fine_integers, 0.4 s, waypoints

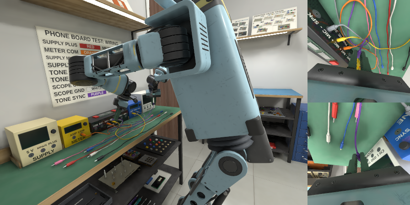R 479 -287 886, 26 -34 -90, 80 60 0, 11. L 487 112 883, 34 28 -90, -81 57 -13, 11. Base. Camera -157 659 1143, 54 -81 -22, -84 -54 -6
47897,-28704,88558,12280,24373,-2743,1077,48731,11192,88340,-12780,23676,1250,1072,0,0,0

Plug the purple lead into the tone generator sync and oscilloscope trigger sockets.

49140,-31693,88686,6854,26102,-1513,0,49543,-2733,88242,-7434,25473,-1440,0,13,-1,0
